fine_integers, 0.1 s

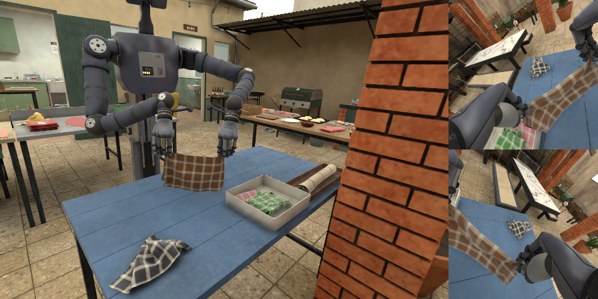R 465 -66 217, 4 0 -100, 88 -47 4, 0, tips 15 37 124, 22 48 125, 4 45 124, -12 47 122, -27 86 110. L 571 114 218, -4 -10 -99, -74 67 -4, 0, tips 12 -51 121, 21 -46 124, 1 -50 126, -13 -47 122, -27 -49 109. Base. Camera 1278 -371 529, -77 55 -32, 56 82 4
46463,-6561,21679,26674,16114,500,0,1537,3657,12365,2163,4830,12499,402,4500,12428,-1240,4709,12187,-2728,8565,10971,57058,11373,21835,12465,-27949,1191,0,1249,-5095,12092,2130,-4613,12422,133,-5024,12633,-1280,-4723,12159,-2722,-4894,10947,0,0,0

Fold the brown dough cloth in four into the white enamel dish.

46479,-6552,21265,26672,16115,503,0,1983,7207,10373,1842,2579,11249,522,3538,11825,-1241,4728,12172,-2781,8624,10998,57075,11382,21318,12464,-27951,1192,0,1959,-8008,10234,1785,-2559,11253,535,-3752,11958,-1277,-4775,12155,-2727,-4887,10947,6,0,1
